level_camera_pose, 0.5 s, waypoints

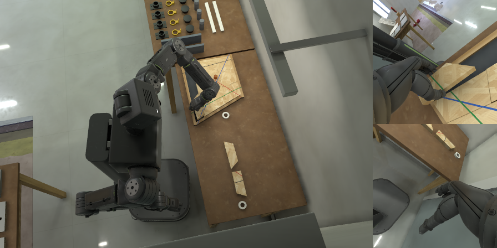R -128 1552 199, -32 95 -1, 95 32 1, 81, tips 13 -10 103, 18 89 104, 3 90 105, -11 90 102, -24 88 86. L 24 1582 748, 14 99 3, 96 -14 25, 43, tips 13 -11 105, 20 -67 105, 5 -67 105, -9 -35 47, -18 -36 43. Base. Camera 1645, -2 93 38, 100 3 0
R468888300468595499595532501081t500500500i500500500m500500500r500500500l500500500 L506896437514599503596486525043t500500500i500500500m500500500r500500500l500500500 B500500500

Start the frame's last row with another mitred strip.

L505898437514599502597486520029t503464488i498519496m500519494
